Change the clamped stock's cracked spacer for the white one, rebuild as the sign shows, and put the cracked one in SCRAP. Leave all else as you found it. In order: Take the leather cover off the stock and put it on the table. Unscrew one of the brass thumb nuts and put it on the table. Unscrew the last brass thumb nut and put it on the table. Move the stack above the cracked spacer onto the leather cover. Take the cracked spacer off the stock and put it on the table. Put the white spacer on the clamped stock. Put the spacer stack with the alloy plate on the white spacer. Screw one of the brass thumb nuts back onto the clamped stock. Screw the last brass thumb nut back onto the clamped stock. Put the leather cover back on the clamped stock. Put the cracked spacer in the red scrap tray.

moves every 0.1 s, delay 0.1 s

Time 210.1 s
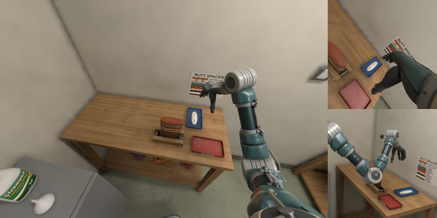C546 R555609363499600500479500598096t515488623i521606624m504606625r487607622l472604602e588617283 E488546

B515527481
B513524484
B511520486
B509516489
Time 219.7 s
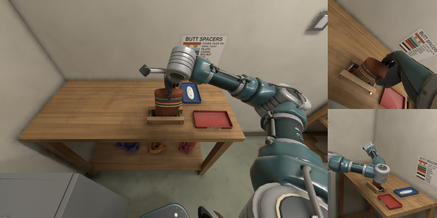C548 R507595354500600500491500600041t515518625i521574626m504574625r488574622l473583611e590569312 E482548

Rt500499500m500495500r500495500
Rt501511498i500492499m500497499r500494500
Rt503534489i499480495m500492497r500496500l500501500
Rt506552474i499470489m500486494r500492498l500498501
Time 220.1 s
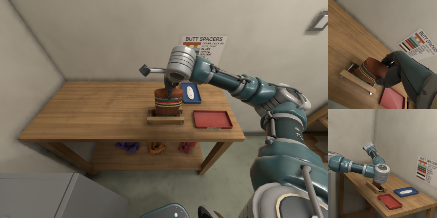C548 R507595354500600500491500600038t515519625i521572626m504572626r488569622l472590609e590569312 E482548

Rt507556470i499468487m500484494r501491497l500497501
R502498500t507555469i500466486m501482493r501490497
R502494500
R502489500
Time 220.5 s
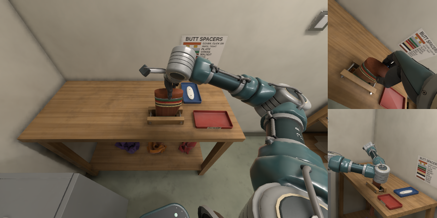C548 R507595354500600500490500600035t515522624i516572625m503571625r487569622l472587610e591569312 E482548

R502485499i505466487
R502485499
R501482500
R501483499
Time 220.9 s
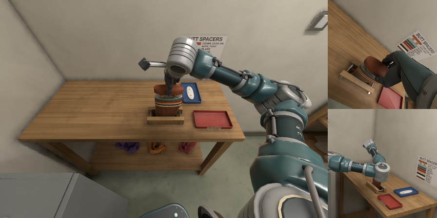C548 R508589354500600500491500600035t518522624i520572626m504571625r488567622l472587610e590567312 E482548

R501491498
R502498499t502555469m500483494r500492498
hold
hold
